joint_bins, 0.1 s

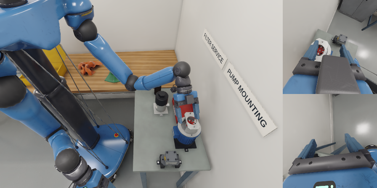R joints 20 -13 140 0 -87 -133, 431 -344 163, 60 -22 -77, -76 -44 -47, 94. L joints -5 36 96 31 -101 -36, 666 54 274, 37 -53 -76, -82 -57 0, 74. Torso joints 669. Base. Camera 606 -330 836, -27 60 -75, 93 36 -4

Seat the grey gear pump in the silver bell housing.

127 128 128 128 128 128 255 116 121 137 109 135 151 216 128 128 128 128
